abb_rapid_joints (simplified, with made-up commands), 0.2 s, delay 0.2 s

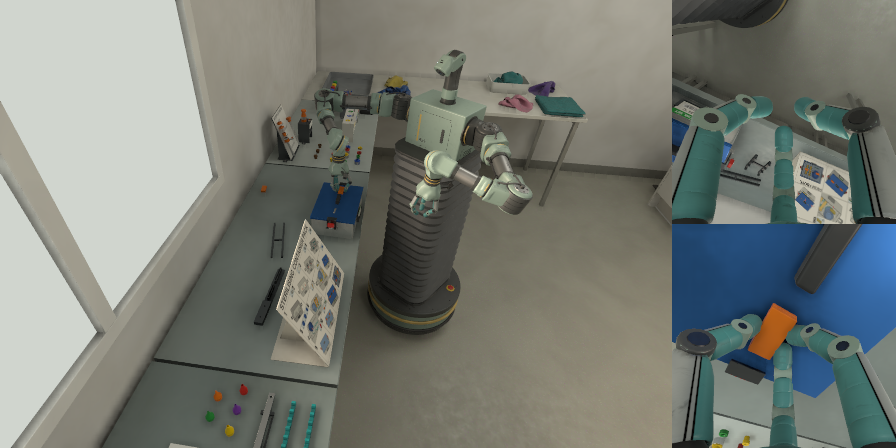R joints 93 59 -112 124 -124 84 -82, 392 -279 119, 0 3 -100, 56 -83 -2, 19, tips 0 -31 149, 9 5 147, -11 5 147. L joints 79 48 -69 124 -127 121 127, 398 183 238, -4 -14 -99, -4 99 -14, 24, tips 0 20 147, 18 -10 147, -18 -10 147. Torso joints 440. Base. Camera 1507 798 1143, -56 -55 -63, -71 71 2
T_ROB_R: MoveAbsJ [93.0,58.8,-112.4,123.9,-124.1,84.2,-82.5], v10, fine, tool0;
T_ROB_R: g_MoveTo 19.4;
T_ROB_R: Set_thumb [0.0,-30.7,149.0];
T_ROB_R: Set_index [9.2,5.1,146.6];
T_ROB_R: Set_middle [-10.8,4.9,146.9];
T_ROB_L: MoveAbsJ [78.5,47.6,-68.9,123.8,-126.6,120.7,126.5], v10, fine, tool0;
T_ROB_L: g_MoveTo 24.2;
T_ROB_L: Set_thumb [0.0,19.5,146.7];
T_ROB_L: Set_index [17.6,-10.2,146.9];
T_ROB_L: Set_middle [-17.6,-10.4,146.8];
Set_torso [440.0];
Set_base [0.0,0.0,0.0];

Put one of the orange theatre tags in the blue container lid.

T_ROB_R: MoveAbsJ [93.0,59.4,-112.6,124.6,-124.6,84.2,-82.2], v20, fine, tool0;
T_ROB_R: g_MoveTo 16.6;
T_ROB_R: Set_thumb [0.0,-24.6,147.4];
T_ROB_R: Set_index [11.3,6.6,146.6];
T_ROB_R: Set_middle [-9.3,6.9,146.0];
T_ROB_L: MoveAbsJ [78.6,47.6,-68.9,123.9,-126.6,120.7,126.6], v10, fine, tool0;
T_ROB_L: g_MoveTo 24.0;
T_ROB_L: Set_thumb [0.0,19.4,146.7];
T_ROB_L: Set_index [17.2,-10.6,146.8];
T_ROB_L: Set_middle [-17.8,-9.8,146.7];
